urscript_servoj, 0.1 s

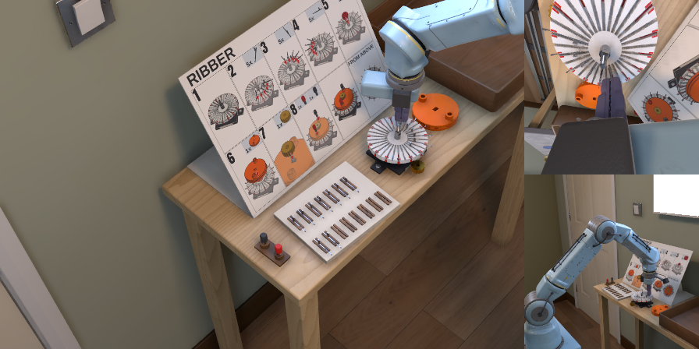R joints 15 40 16 92 -29 59 -131, 614 -38 828, 0 1 -100, 86 52 0, 0. Torso joints 397. Camera 4 796 1887, 51 -40 -77, -69 -72 -8
servoj([0.2536, 0.6935, 0.2812, 1.5979, -0.5006, 1.0332, -2.2826])
rq_move(254)
set_torso([0.397])

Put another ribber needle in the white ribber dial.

servoj([0.2516, 0.6948, 0.2804, 1.5981, -0.4999, 1.0318, -2.2794])
rq_move(255)
